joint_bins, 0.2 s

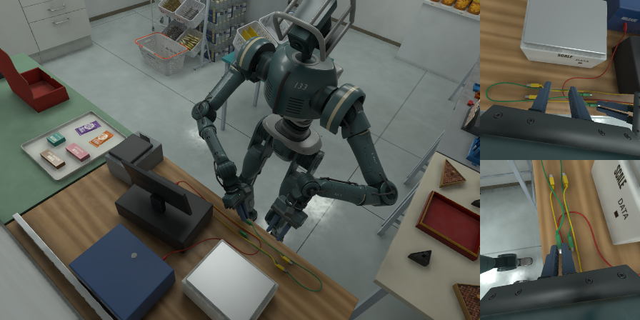R joints 54 7 -79 77 68 -54 -37, 437 149 69, 3 59 -81, 98 13 13, 8. L joints 16 56 -23 124 41 -81 40, 457 295 165, 52 -2 -85, -2 -100 1, 34. Torso joints 466. Base. Camera 973 499 1080, -54 -41 -74, -69 72 10

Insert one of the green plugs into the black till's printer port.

133 141 130 146 116 143 107 0 133 130 133 119 157 139 104 80 128 128 128 128
